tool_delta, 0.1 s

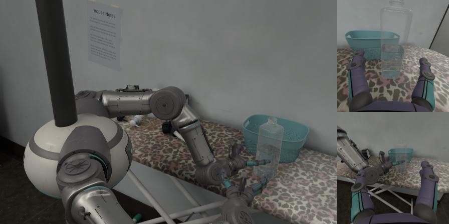R 172 480 672, 31 0 95, 95 0 -31, 83, tips 0 -50 96, 8 49 97, -8 49 97. L 248 554 887, 81 0 58, 58 0 -81, 83, tips 0 50 96, 8 -49 97, -8 -49 97. Camera 1385, 0 42 91, 100 1 0

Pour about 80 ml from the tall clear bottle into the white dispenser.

R500500500 L500500500
